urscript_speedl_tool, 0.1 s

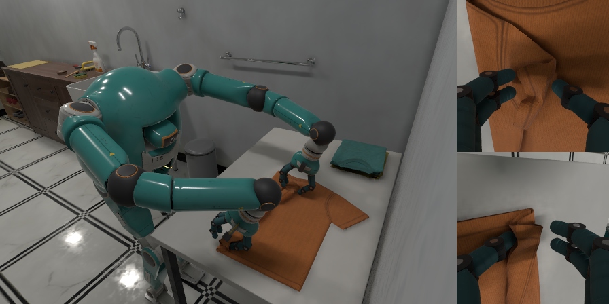R -43 598 554, -43 86 27, -72 -51 47, 39, tips 0 -28 145, 12 27 147, -12 28 147. L 185 595 774, -28 94 19, 78 33 -52, 41, tips 0 31 146, 12 -28 146, -12 -27 147. Base. Camera 1408, -3 50 87, 100 6 0

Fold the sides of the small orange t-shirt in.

speedl(in_tool([0.000, 0.000, 0.000, 0.00, 0.00, 0.00]), a=5) # right
rq_move(153) # right
set_thumb([0.000, -0.019, 0.010]) # right
set_index([0.000, 0.000, 0.000]) # right
set_middle([0.000, 0.000, 0.000]) # right
speedl(in_tool([0.000, 0.000, 0.000, 0.00, 0.00, 0.00]), a=5) # left
rq_move(156) # left
set_thumb([0.000, 0.000, 0.000]) # left
set_index([0.000, 0.012, 0.004]) # left
set_middle([0.000, 0.000, 0.000]) # left
set_base([0.000, 0.000, 0.00])
